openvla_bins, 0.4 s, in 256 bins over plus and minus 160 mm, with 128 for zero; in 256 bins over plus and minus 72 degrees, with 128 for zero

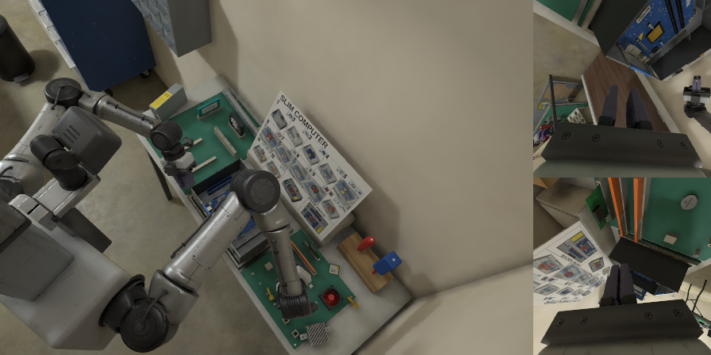R 78 269 1119, 2 -36 93, -68 68 28, 1. L -260 17 1186, 23 82 52, 88 5 -47, 17. Base. Camera 1254, 8 -44 -90

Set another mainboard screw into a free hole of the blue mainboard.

79 118 127 145 122 145 0 187 177 107 107 130 117 46 128 128 128
